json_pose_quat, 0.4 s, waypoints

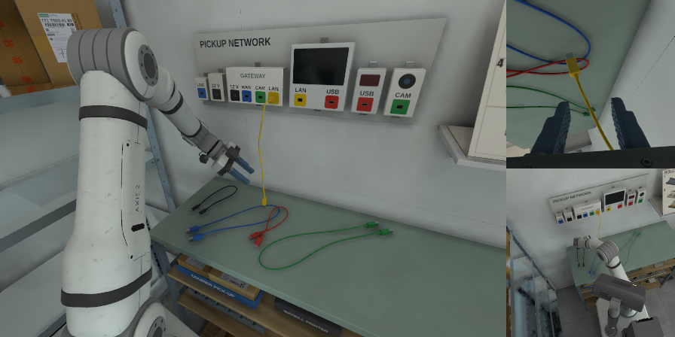R 578 129 147, 36 -61 -71, 93 26 25, 42. Base. Camera 44 -264 549, 72 50 -49, 55 -83 -4
{"arm": {"position": [0.578, 0.129, 0.147], "rotation": [0.360, 0.596, 0.706, -0.129], "gripper": 0.042}, "base": [0.000, 0.000, 0.000]}

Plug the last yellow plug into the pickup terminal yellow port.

{"arm": {"position": [0.583, 0.100, 0.082], "rotation": [0.286, 0.560, 0.750, -0.204]}}
